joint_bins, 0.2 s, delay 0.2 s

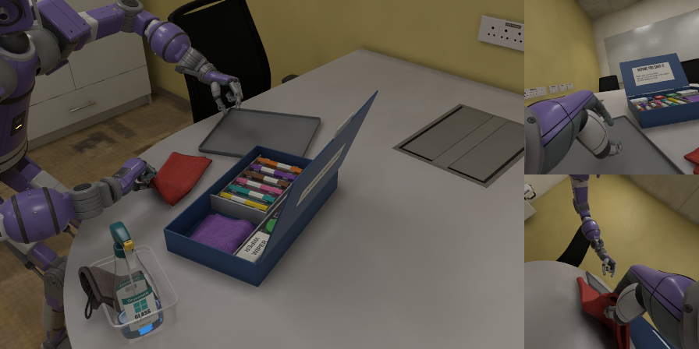R joints 60 52 -51 111 -54 27 94, 455 -24 53, 28 63 -72, 7 73 68, 0, tips 16 40 123, 16 57 125, 7 45 63, -11 43 56. L joints 78 87 -69 107 32 4 75, 547 324 103, 40 -49 -77, -89 0 -46, 17, tips 15 -24 124, 15 -70 125, 6 -43 74, -10 -40 66. Torso joints 320. Base. Camera 1138 -1020 847, -29 78 -56, 95 32 -4

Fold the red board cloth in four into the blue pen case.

154 130 108 137 86 127 175 0 128 128 128 128 128 128 128 128 128 128 128 128 129 128 127 128 127 128 129 47 128 128 128 128 128 128 128 128 128 128 128 128 128 128 128 128
